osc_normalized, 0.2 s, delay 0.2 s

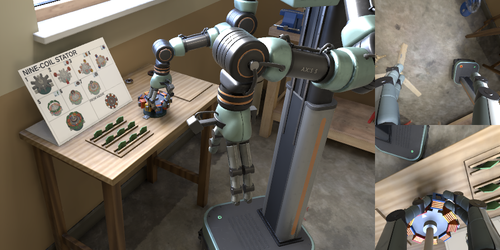R 415 -227 73, 5 -3 -100, 94 34 3, 25, tips 0 -22 145, 12 19 145, -12 22 147. L 464 547 375, 0 0 -100, 0 -100 0, 126, tips 0 75 145, 12 -74 147, -12 -74 147. Base. Camera 711 1052 835, -26 -80 -54, -96 29 4

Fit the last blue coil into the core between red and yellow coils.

[0.008, 0.051, -0.002, 0.014, 0.011, 0.014, 0.66, 0.000, 0.032, 0.000, 0.000, -0.018, 0.008, 0.000, -0.032, 0.000, 0.000, 0.000, 0.000, 0.000, 0.000, 0.000, -1.00, 0.000, 0.000, 0.000, 0.000, 0.000, 0.000, 0.000, 0.000, 0.000, 0.000, 0.000, 0.000]
